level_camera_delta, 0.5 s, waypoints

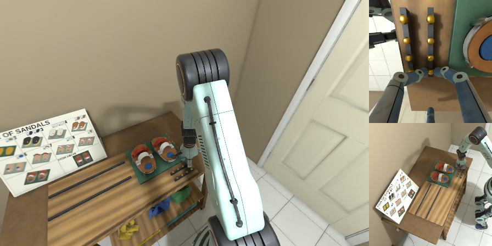R 23 700 486, 0 100 -1, -7 1 100, 72, tips 0 -14 147, 14 8 147, -88 51 135. Base. Camera 737, 0 65 76, 100 0 0

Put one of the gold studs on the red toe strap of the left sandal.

R496434500500500500497t500501500i499497500m500500500 B500500500
